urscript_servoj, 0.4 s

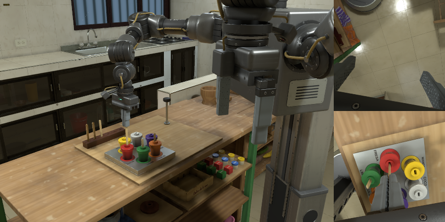R joints 93 48 -111 113 -70 -7 -57, 462 -323 196, 3 2 -100, 52 -85 0, 2. L joints -11 136 19 124 -63 37 145, 381 423 490, 0 0 -100, 0 100 0, 110. Torso joints 932. Base. Camera 618 836 677, -26 -90 -35, -96 27 0
servoj([1.6149, 0.8320, -1.9443, 1.9777, -1.2170, -0.1208, -0.9968]) # right
rq_move(250) # right
servoj([-0.1925, 2.3697, 0.3260, 2.1614, -1.1015, 0.6507, 2.5382]) # left
rq_move(0) # left
set_torso([0.932])
set_base([0.000, 0.000, 0.0000])

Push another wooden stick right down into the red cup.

servoj([1.5032, 0.8041, -1.9809, 1.8869, -1.1162, -0.1971, -1.0692]) # right
rq_move(255) # right
servoj([-0.1961, 2.3686, 0.3262, 2.1627, -1.0996, 0.6468, 2.5402]) # left
set_torso([0.934])
